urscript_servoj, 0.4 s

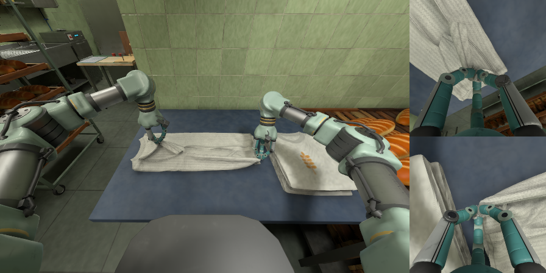R joints 81 34 -82 70 146 -137 46, 519 -264 69, -37 0 -93, 69 67 -27, 3, tips 0 -8 148, 9 6 147, -9 7 147. L joints 91 35 -85 85 136 -122 87, 545 212 145, -8 0 -100, -99 9 8, 5, tips 0 5 147, 11 -8 146, -10 -8 147. Torso joints 320. Base. Head 0 42. Camera 111 0 561, 74 0 -67, 0 -100 0
servoj([1.4109, 0.5999, -1.4351, 1.2150, 2.5511, -2.3858, 0.8057]) # right
rq_move(249) # right
set_thumb([0.000, -0.008, 0.148]) # right
set_index([0.009, 0.006, 0.147]) # right
set_middle([-0.009, 0.007, 0.147]) # right
servoj([1.5968, 0.6178, -1.4847, 1.4841, 2.3719, -2.1267, 1.5209]) # left
rq_move(247) # left
set_thumb([0.000, 0.005, 0.147]) # left
set_index([0.011, -0.008, 0.146]) # left
set_middle([-0.010, -0.008, 0.147]) # left
set_torso([0.320])
set_base([0.000, 0.000, 0.0000])
set_head([0.0001, 0.7345])

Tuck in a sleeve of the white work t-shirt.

servoj([1.4044, 0.5324, -1.4620, 1.0578, 2.5980, -2.4360, 0.7566]) # right
rq_move(232) # right
set_thumb([0.000, 0.012, 0.136]) # right
set_index([-0.014, -0.008, 0.131]) # right
set_middle([0.013, -0.008, 0.132]) # right
servoj([1.5218, 0.5481, -1.4389, 1.3068, 2.2460, -2.0910, 1.3815]) # left
rq_move(240) # left
set_thumb([0.000, -0.013, 0.137]) # left
set_index([-0.009, 0.006, 0.133]) # left
set_middle([0.010, 0.006, 0.133]) # left
